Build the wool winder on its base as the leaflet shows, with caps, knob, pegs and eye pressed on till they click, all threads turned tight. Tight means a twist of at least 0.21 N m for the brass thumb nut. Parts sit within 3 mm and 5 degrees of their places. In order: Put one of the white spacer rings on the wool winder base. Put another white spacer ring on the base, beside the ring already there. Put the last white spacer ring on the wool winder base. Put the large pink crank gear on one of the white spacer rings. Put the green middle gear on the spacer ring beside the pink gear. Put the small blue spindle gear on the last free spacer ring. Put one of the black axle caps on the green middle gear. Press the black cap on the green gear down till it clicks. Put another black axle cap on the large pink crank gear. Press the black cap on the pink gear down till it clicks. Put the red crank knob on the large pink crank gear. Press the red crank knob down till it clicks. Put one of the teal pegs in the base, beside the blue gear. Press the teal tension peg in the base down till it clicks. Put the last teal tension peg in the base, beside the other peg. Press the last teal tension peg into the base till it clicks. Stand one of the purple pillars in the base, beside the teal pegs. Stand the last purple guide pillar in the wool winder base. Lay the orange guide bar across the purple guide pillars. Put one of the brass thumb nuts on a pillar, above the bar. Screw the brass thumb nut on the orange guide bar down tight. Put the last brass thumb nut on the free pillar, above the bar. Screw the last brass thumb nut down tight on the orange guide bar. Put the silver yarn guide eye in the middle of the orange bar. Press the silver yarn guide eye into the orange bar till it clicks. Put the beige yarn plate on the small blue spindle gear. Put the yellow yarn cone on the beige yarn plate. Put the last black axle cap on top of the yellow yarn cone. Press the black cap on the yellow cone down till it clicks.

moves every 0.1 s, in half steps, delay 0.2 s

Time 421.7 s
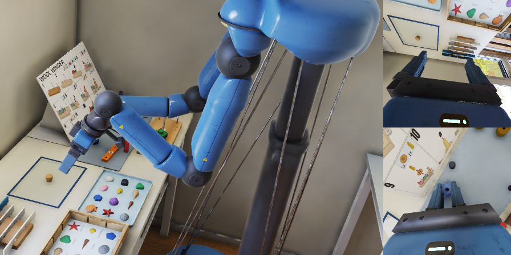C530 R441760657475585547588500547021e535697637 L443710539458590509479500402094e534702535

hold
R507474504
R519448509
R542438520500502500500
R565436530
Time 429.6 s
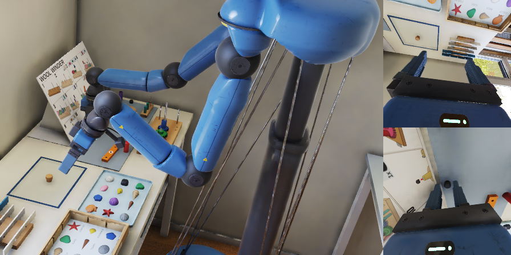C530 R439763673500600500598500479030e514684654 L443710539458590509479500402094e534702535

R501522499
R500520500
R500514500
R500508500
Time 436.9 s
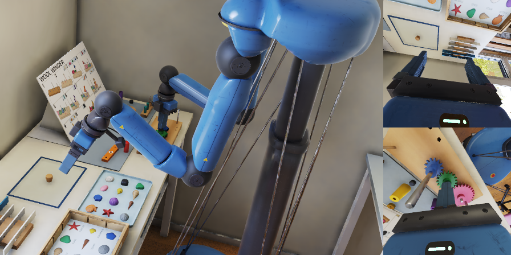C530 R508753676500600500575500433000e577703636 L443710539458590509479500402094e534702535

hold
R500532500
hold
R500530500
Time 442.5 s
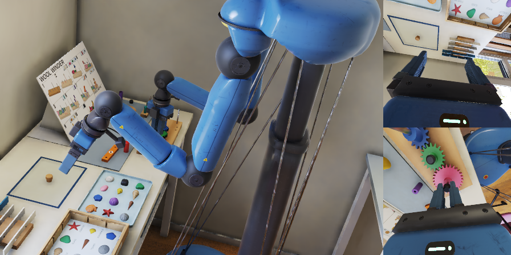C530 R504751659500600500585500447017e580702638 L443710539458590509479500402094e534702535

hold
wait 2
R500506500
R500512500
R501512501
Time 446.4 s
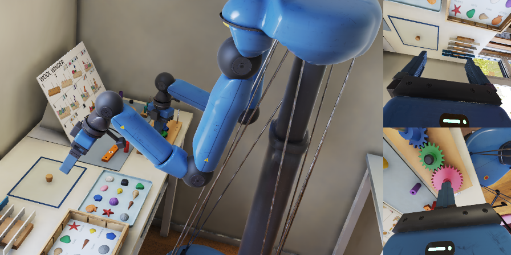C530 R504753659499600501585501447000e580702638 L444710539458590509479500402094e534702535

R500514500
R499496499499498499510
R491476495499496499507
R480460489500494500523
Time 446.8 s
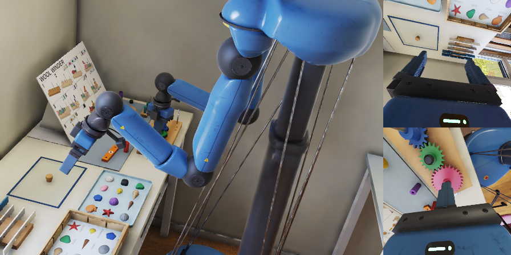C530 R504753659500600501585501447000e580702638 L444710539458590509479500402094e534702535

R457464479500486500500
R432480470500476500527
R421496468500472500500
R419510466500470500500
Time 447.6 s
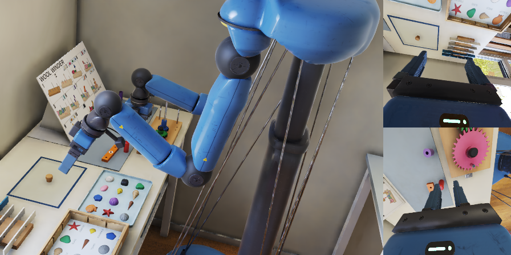C530 R481749649500600500596500473031e560703642 L443710539458591509479500402094e534702535

R497522497500498500500
hold
hold
R501500501
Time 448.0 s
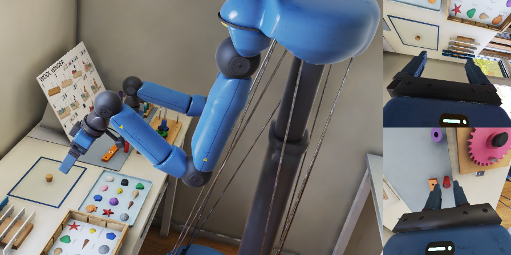C530 R476756647501600500598499480031e555702642 L443710539458590509479500402094e534702535

R501502501
R500514500
R500526500
R499528501
R500524500
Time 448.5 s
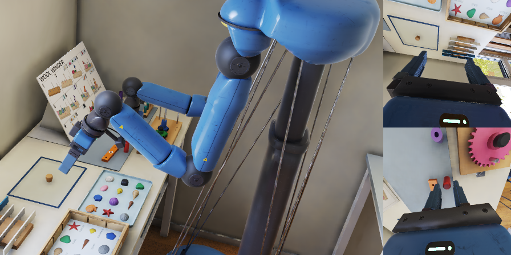C530 R476757647500600500598500480031e555702642 L443710539458590509479500402094e534702535

R500514500
hold
hold
R500498500501500501469
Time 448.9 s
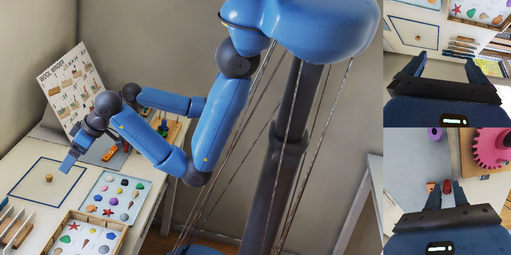C530 R476762647500600500598500480031e555702642 L443710539458590509479500402094e534702535

hold
hold
hold
hold
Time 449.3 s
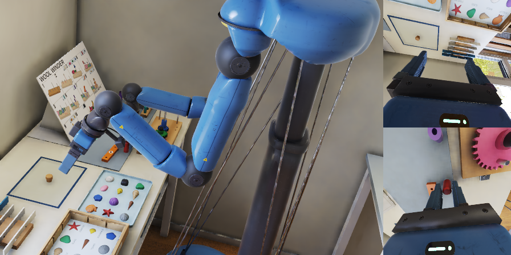C530 R476762647500600501598500480020e556702642 L443710539458590509479500402094e534702535

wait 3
R510474501
R526450505
R551444509
R574446514499500499500
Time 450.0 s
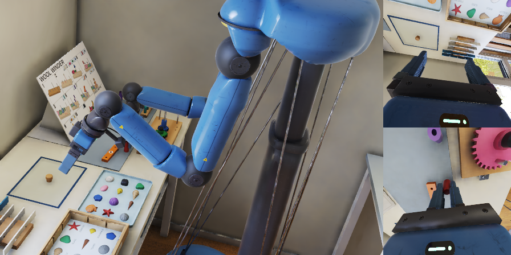C530 R476760647500600501598500480018e557702642 L443710539458591509479500402094e534702535

R588450516
R590460515
R573482513
R550502508
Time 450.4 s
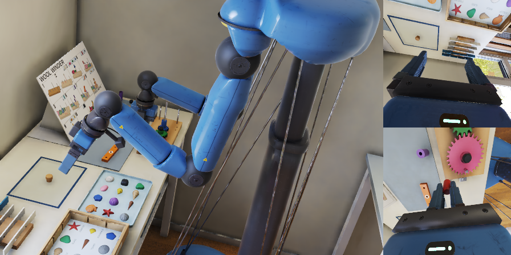C530 R491748650499600500598501479018e569703641 L443710539458590509479500402094e534702535

R524506503
R507504501
hold
hold
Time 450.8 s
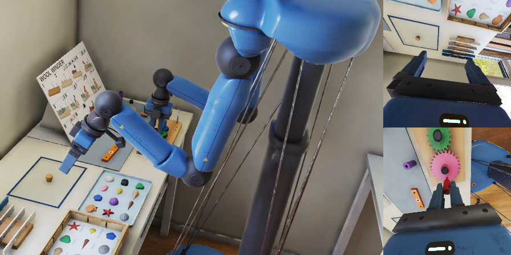C530 R502746652500600500598500480018e580703639 L443710539458590509479500402094e534702535

R501504501
R501510501
R500512500
R499514501
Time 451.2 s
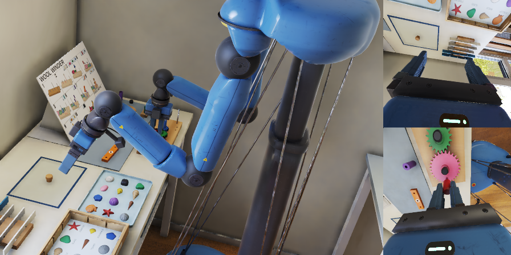C530 R502747652500600500598500480018e580702639 L443710539458590509479500402094e534702535

R499516501
R500518500
R501518499
R501516499
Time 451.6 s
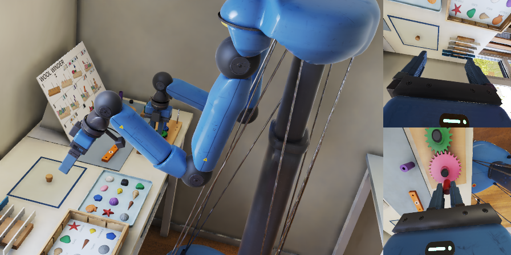C530 R502751652500600500598500479018e580702639 L443710539458590509479500402094e534702535

hold
R500502500
hold
hold
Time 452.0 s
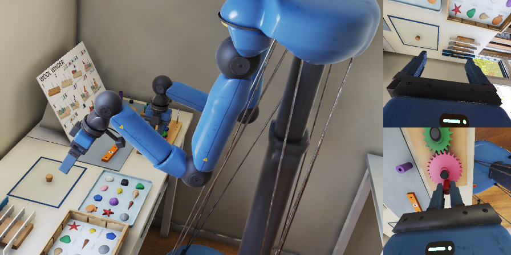C530 R502753652500600500598500480018e581702639 L443710539458590509479500402094e534702535

R500502500500500500510
hold
hold
hold
hold
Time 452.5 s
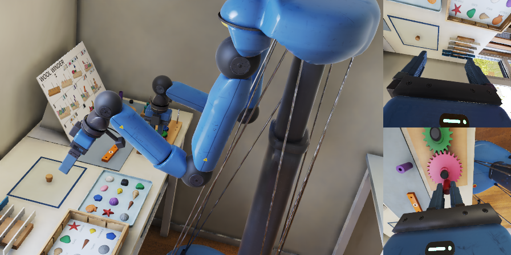C530 R502753652500600500598500480028e581702639 L443710539458590509479500402094e534702535

hold
R501488501
R501470501
R500464500
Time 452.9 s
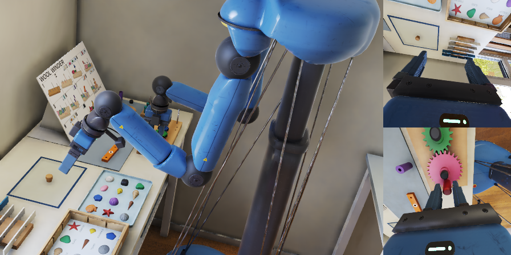C530 R502753652500600500598500480028e581702639 L443710539458590509479500402094e534702535

R500472500
R500484500
hold
hold
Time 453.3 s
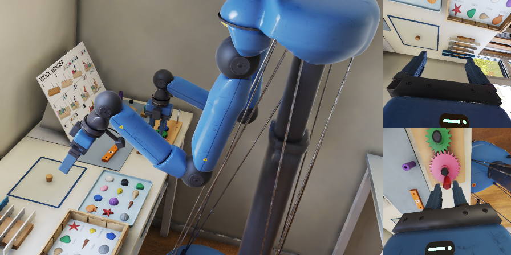C530 R503747652500600500598500480028e580702639 L443710539458590509479500402094e534702535

R500500500500500500471
hold
hold
hold
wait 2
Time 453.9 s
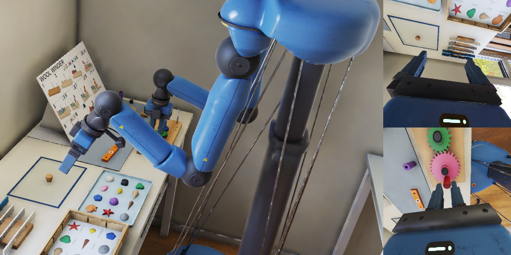C530 R503747652500600500598500480014e580702639 L443710539458590509479500402094e534702535

R500500500
R500504500
R500510500
R500516500
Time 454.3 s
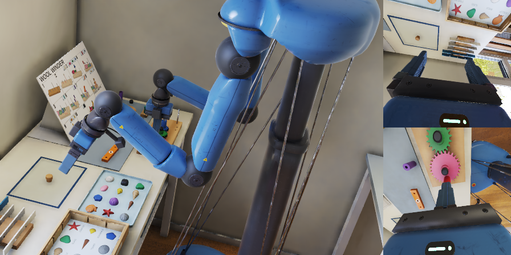C530 R502747652500600500598500480000e580702639 L443710539458590509479500402094e534702535

R500518500
R500522500
R501530501
hold
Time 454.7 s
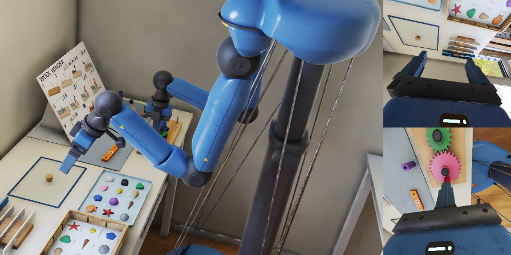C530 R502748652499600500598501479000e580702639 L443710539458590509479500402094e534702535

hold
R501530501
hold
R503528503
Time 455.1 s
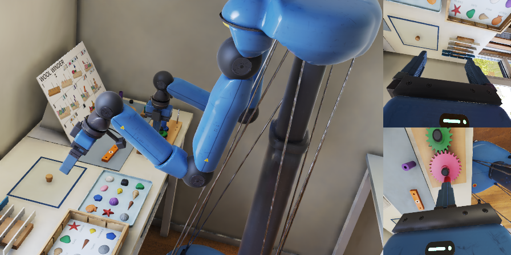C530 R502748652499600501598501479000e580702639 L444710539458590509479500402094e534702535

R503512503
R502494504
R497478521
R492466544500500500510
R488470568500500500509
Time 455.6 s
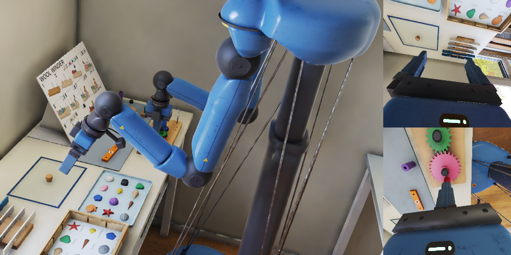C530 R502748652500600500598500480000e580703639 L443711539458590509479500402094e534703535

R482480590500500500517
R480490598
R478494603500500500519
R480498604
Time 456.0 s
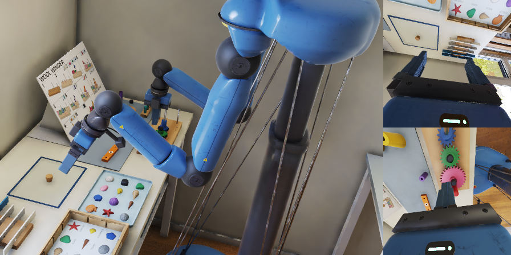C530 R500742666500600500598500480005e572703640 L443710539458590509479500402094e534702535

R480500601503500500505
R480502601
R480506601
R480510601
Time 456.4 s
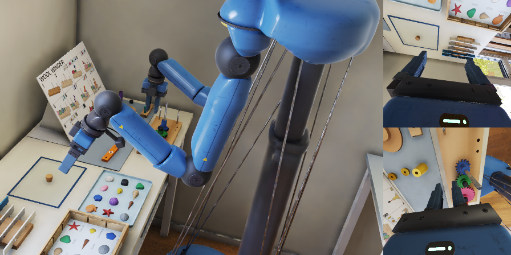C530 R495742689500600499598500480025e560703646 L443710539458590509479500402094e534702535

R480518598
R481532591
R483546583
R489552553
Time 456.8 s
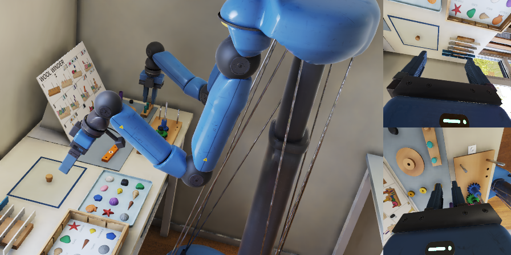C530 R491744711500600500598500480025e549700658 L443710539458590509479500402094e534702535

R495550523
R497530506
hold
R499500499
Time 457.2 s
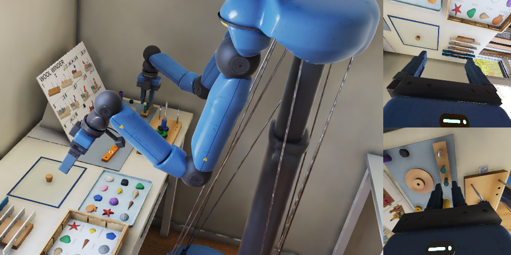C530 R489756723500600500598500479025e544696666 L443710539458590509479500402094e534702535

hold
hold
hold
hold
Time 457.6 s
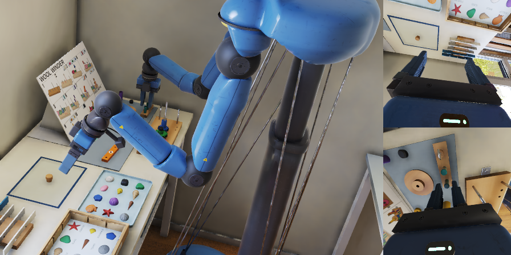C530 R488756723500600500598500480025e544696666 L443710539458590509479500402094e534702535

hold
R499500501
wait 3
R500512500
R500526500
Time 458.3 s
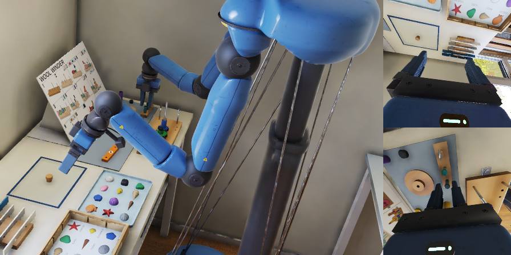C530 R488756723500600500598500480025e544696666 L443710539458590509479500402094e534702535

R500528500
R500522500
hold
hold
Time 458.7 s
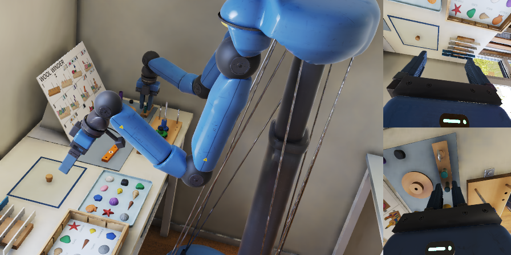C530 R488760723500600500598500480025e544696666 L443710539458590509479500402094e534702535

R500500500
R501500499500500500475
hold
R500500500
hold
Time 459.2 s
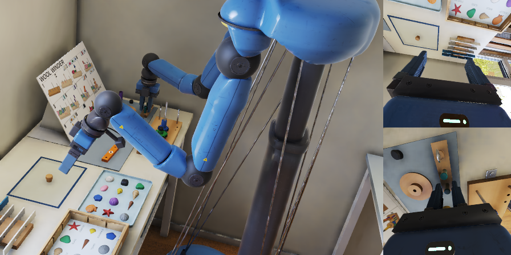C530 R488762723500600500598500480025e544696666 L443710539458590509479500402094e534702535

hold
hold
hold
hold
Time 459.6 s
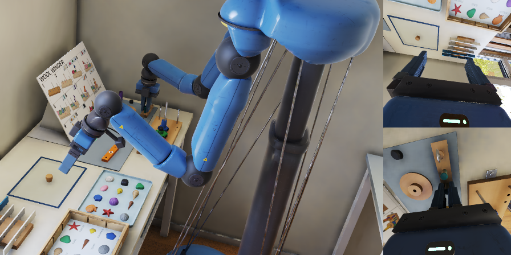C530 R488762723500600500598500480012e544696666 L443710539458590509479500402094e534702535

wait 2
R500474500
R506448500500502500500
R528438499500512500500
R554442495499524499500
R573448486499536499500
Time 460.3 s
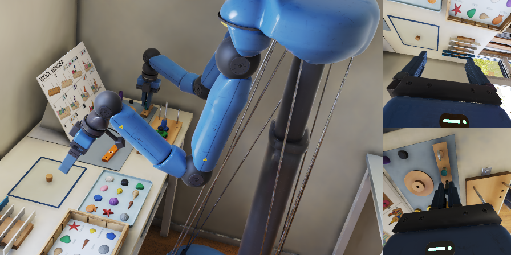C530 R489755723500600501598500478012e544696666 L443710539458591509479500402094e534702535

R585456476500544500500
R586464463500552500500
R580468449499556499500
R571472435499556499500
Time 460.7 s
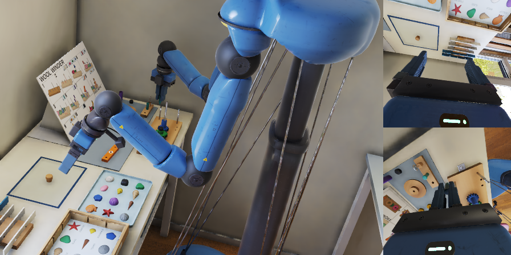C530 R505744719499600501587501451012e553700659 L443710539458590509479500402094e534702535

R562478424499554499500
R549490415499546499500
R535502415497538500500
R520518440499524501500
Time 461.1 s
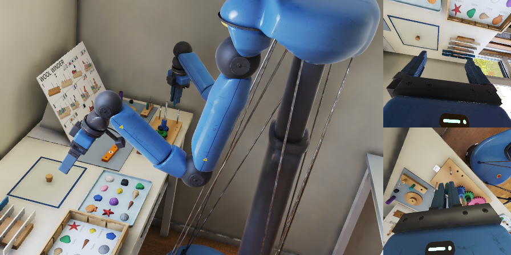C530 R520738705500600501561501420012e565703646 L443710539458590509479500402094e534702535

R507534469500512500500
R501542487
R500544497
R500542500
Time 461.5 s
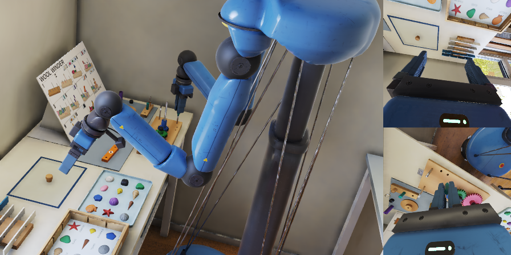C530 R524743693500600500547500412012e574703635 L443710539458590509479500402094e534702535

R500540500
R500540500
R500538500
R500524500
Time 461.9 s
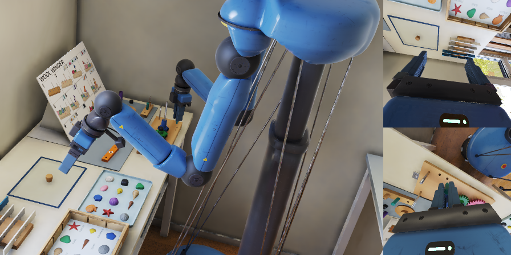C530 R523753693500600500547500412012e575703633 L443710539458590509479500402094e534702535

hold
hold
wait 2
R503506500
R501512501
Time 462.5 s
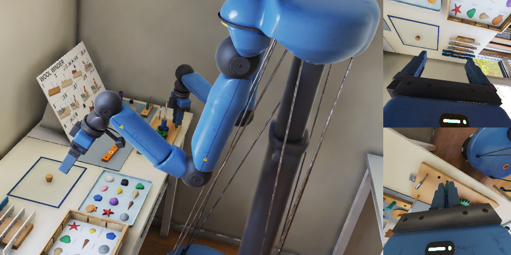C530 R523757693500600500547500412012e576703633 L443710539458590509479500402094e534702535

R500514500
R500514500
R500516500
R500516500
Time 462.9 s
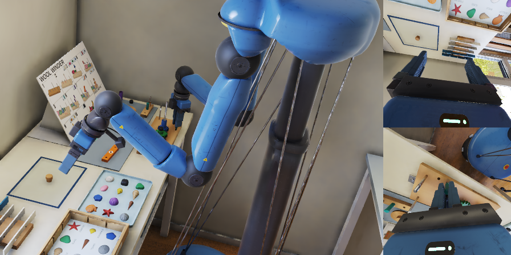C530 R524759694500600500547500412012e576703633 L443710539458590509479500402094e534702535

hold
R500510500
hold
hold
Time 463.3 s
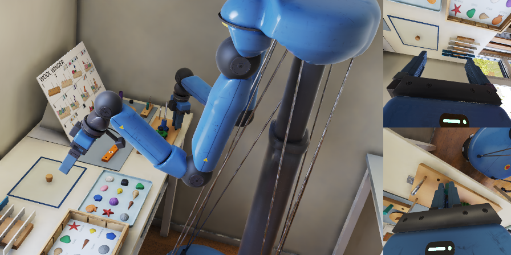C530 R523761694500600501547501412012e575703633 L443710539458590509479500402094e534702535

R500510500499500499510
hold
hold
hold
R500504500
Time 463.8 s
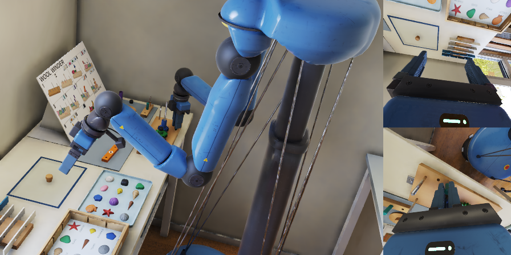C530 R523761694500600500547500412012e575703633 L443710539458590509479500402094e534702535

hold
R501486499
R501466499
R500460500
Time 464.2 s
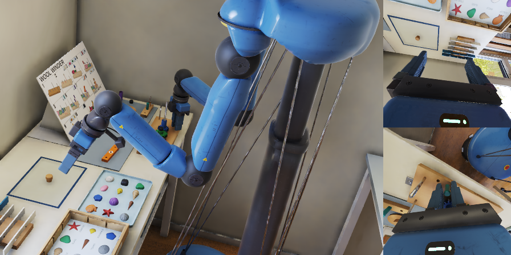C530 R523762694500600500547500412022e575703633 L443710539458590509479500402094e534702535

R499470501
R499484501
hold
hold
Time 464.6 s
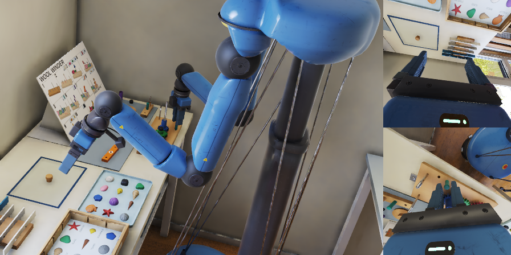C530 R524755693500600500547500412022e575703633 L443710539458590509479500402094e534702535

R500500500500500500478
hold
hold
hold
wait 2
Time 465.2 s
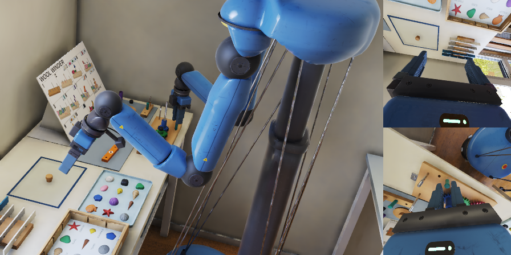C530 R523754694500600500547500412014e575703633 L443710539458590509479500402094e534702535

R501500499
R501504499
R500510500
R500518500
